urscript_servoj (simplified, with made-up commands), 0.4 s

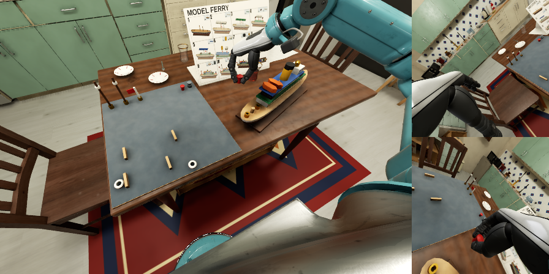R joints 96 74 -64 115 88 -70 10, 529 -306 177, 1 -1 -100, 86 52 1, 7, tips 15 35 124, 24 56 125, 7 58 125. L joints 143 73 -66 107 98 -113 36, 417 380 400, 0 0 -100, -100 0 0, 96, tips 15 12 123, 21 -106 124, 4 -106 125. Torso joints 159. Base. Head -26 54. Camera 202 -31 439, 52 -25 -81, -43 -90 0
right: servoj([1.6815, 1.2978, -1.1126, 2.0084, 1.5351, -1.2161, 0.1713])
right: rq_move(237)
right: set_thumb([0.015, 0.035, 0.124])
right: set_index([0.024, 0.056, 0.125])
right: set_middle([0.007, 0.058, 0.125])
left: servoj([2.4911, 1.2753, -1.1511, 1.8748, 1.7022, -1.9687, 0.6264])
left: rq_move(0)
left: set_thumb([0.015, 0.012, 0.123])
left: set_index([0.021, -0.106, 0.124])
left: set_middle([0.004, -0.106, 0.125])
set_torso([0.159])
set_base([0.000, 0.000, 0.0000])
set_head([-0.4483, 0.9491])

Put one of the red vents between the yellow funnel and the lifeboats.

right: servoj([1.6269, 1.5055, -1.0743, 1.9233, 1.6077, -1.1804, 0.0393])
right: rq_move(255)
right: set_thumb([0.016, 0.046, 0.121])
right: set_index([0.022, 0.050, 0.123])
right: set_middle([0.006, 0.053, 0.123])
set_base([0.000, 0.000, 0.0003])
set_head([-0.4461, 0.9496])
